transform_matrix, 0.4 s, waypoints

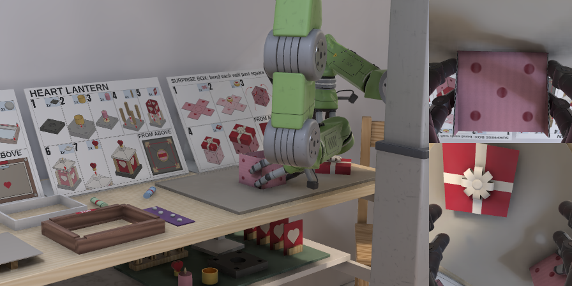R 416 -247 100, -1 0 -100, -75 66 1, 122, tips 18 -69 146, 18 69 146, -18 69 146, -18 -69 146. L 403 -34 42, 85 1 -53, -1 100 0, 87, tips 19 53 147, 18 -50 147, -18 -49 147, -18 53 147. Base. Camera -917 1236 504, 76 -62 -20, -63 -78 0
right matrix: -0.656 -0.755 -0.005 0.416 -0.755 0.656 0.004 -0.247 0.000 0.006 -1.000 0.100; gripper: 0.122; thumb: 0.018 -0.069 0.146; index: 0.018 0.069 0.146; middle: -0.018 0.069 0.146; ring: -0.018 -0.069 0.146
left matrix: -0.534 -0.007 0.845 0.403 0.000 1.000 0.008 -0.034 -0.845 0.004 -0.534 0.042; gripper: 0.087; thumb: 0.019 0.053 0.147; index: 0.018 -0.050 0.147; middle: -0.018 -0.049 0.147; ring: -0.018 0.053 0.147
base: 0.000 0.000 0.000

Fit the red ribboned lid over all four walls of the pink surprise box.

right matrix: -0.771 -0.636 -0.001 0.412 -0.636 0.771 -0.003 -0.296 0.003 -0.001 -1.000 0.077; thumb: 0.018 -0.070 0.146
left matrix: -0.534 -0.008 0.846 0.402 -0.001 1.000 0.009 -0.034 -0.846 0.004 -0.534 0.042; gripper: 0.072; thumb: 0.019 0.047 0.147; index: 0.018 -0.037 0.147; middle: -0.018 -0.036 0.147; ring: -0.018 0.036 0.147
